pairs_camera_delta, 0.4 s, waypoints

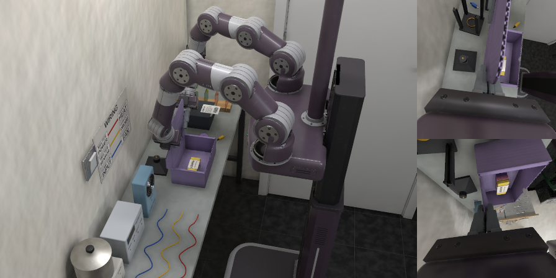R -103 -54 1990, -11 99 -8, 99 10 -13, 9. L -136 17 1850, 12 27 96, 98 15 -16, 7. Base. Camera 1382, 0 -77 -64

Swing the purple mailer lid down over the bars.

R: position x=+0 y=+0 z=+0 rotation rx=+0.0 ry=+0.2 rz=+0.1 grip=-9 | L: position x=+0 y=+2 z=-3 rotation rx=+0.0 ry=+0.1 rz=+0.1 grip=+23 | base forward=+0 left=+0 turn_left=+0.0
